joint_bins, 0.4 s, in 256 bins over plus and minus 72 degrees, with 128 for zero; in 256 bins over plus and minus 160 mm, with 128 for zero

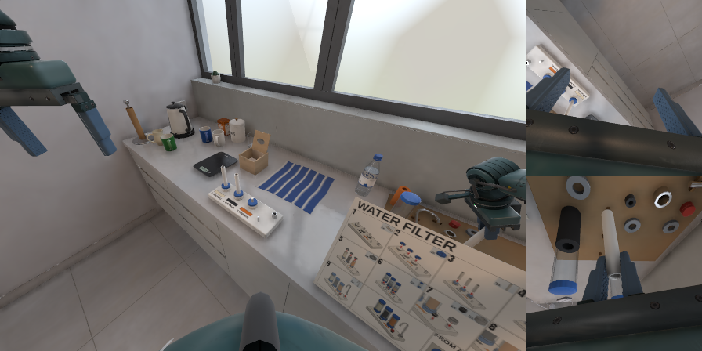R joints 92 77 -108 80 -115 87 -65, 397 -633 178, -16 -48 -86, 95 -30 -1, 16. L joints 143 61 -114 103 -60 108 -138, 379 316 461, 0 0 -100, 0 100 0, 110. Torso joints 465. Base. Camera 115 -1 605, 79 -1 -62, -1 -100 0

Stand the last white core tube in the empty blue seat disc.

143 125 127 151 128 139 124 19 128 128 128 128 128 128 128 255 128 128 128 128
